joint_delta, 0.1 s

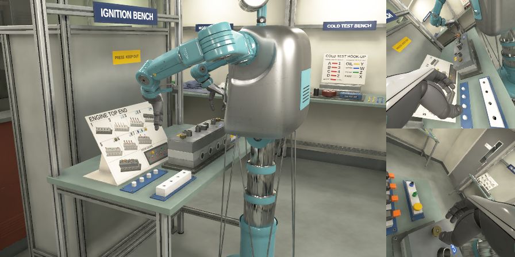R joints 85 39 -105 107 100 -102 -142, 320 -235 208, 1 0 -100, -85 -53 -1, 34, tips 16 22 124, 24 71 125, 6 71 125. L joints 70 108 -88 122 121 -47 -64, 273 398 263, 0 0 -100, -50 86 0, 41, tips 15 -19 125, 24 -75 125, 6 -75 125. Torso joints 450. Base. Camera -441 1443 572, 46 -85 -25, -88 -48 0

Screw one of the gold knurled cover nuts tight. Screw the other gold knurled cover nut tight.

R500499499498501500498503t500498500i500502500m500502500 L500500500500500500500501t500501500i500500500m500500500 B500500500
